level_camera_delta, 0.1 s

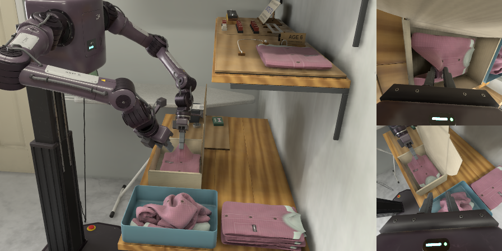R -65 541 1045, 36 77 54, 84 0 -55, 32. L -14 720 1392, -3 89 -46, -7 -46 -88, 19. Base. Camera 798, 1 41 91, 100 -2 0

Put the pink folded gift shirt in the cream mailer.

R500500500 L500500500500500500521 B500500500
